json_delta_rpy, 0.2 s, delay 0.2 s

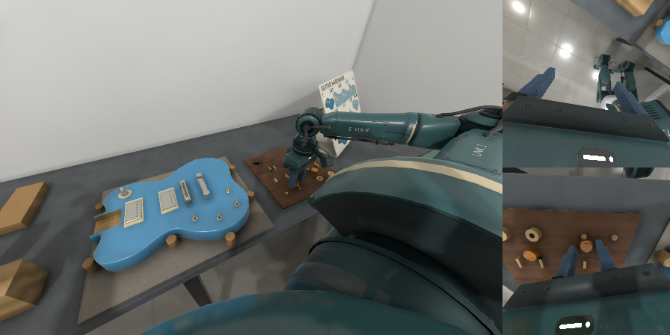R 290 -454 28, 0 0 -100, 1 100 0, 35. L 279 369 339, 0 0 -100, 0 -100 0, 110. Base. Head -43 39. Camera 91 -59 423, 56 -53 -63, -69 -73 0

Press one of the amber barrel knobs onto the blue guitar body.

{"right": {"position": {"x": 0.4, "y": 0.2, "z": -1.4}}}
